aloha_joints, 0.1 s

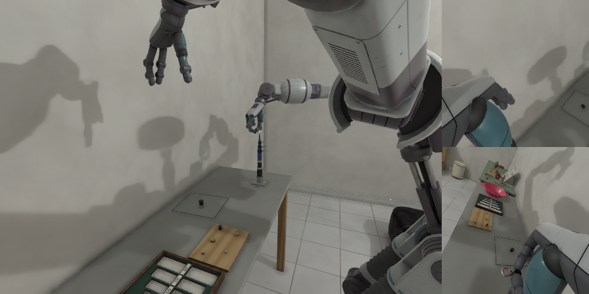R joints 103 61 -81 103 114 -63 -44, 665 -217 336, -2 5 -100, 18 98 5, 1, tips 25 42 132, 27 72 135, 9 56 79. L joints 31 110 17 119 101 -72 35, 543 425 637, 0 0 -100, -100 0 0, 119, tips 21 14 152, 30 -130 154, 6 -130 154. Torso joints 497. Camera -7 860 622, 63 -73 -28, -77 -64 -5
[0.545, 1.925, 0.290, 2.072, 1.765, -1.250, 0.602, 1.00, 0.021, 0.014, 0.152, 0.030, -0.130, 0.154, 0.006, -0.130, 0.154, 1.792, 1.060, -1.416, 1.790, 1.995, -1.102, -0.763, 0.01, 0.025, 0.042, 0.132, 0.027, 0.072, 0.135, 0.009, 0.056, 0.079, 0.497]

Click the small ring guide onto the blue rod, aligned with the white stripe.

[0.546, 1.926, 0.290, 2.071, 1.765, -1.251, 0.602, 1.00, 0.021, 0.014, 0.152, 0.030, -0.130, 0.154, 0.006, -0.130, 0.154, 1.793, 1.065, -1.404, 1.687, 2.057, -1.193, -0.910, 0.00, 0.025, 0.048, 0.130, 0.028, 0.064, 0.132, 0.009, 0.056, 0.079, 0.497]
